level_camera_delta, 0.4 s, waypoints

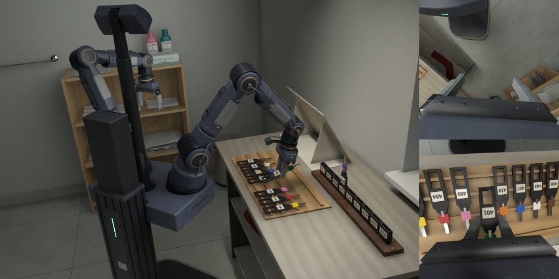R 233 878 1510, -20 97 13, -17 -16 97, 39. L -346 683 1899, 0 100 0, -84 0 54, 110. Base. Camera 955, -3 43 90, 100 8 0

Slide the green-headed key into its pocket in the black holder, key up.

R572459514522499436461 L500500500500500500500 B500500500
